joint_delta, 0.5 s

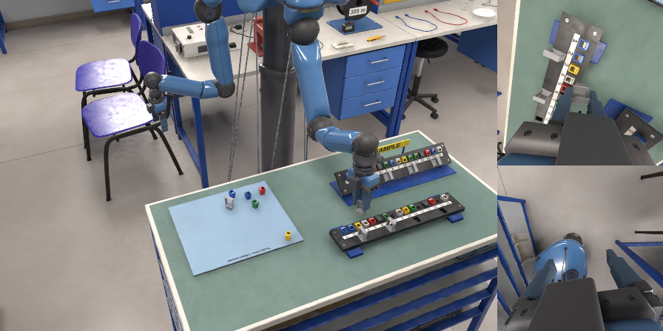R joints 44 -13 124 0 -111 -19, 271 -400 -7, 0 0 -100, -42 -91 0, 94. L joints 52 27 94 0 -113 -74, 399 627 104, 9 11 -99, -37 -92 -14, 31. Torso joints 697. Base. Camera 1506 953 1148, -64 -45 -62, -56 83 -3

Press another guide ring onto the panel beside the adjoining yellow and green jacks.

L632648247498547278469 B500500500
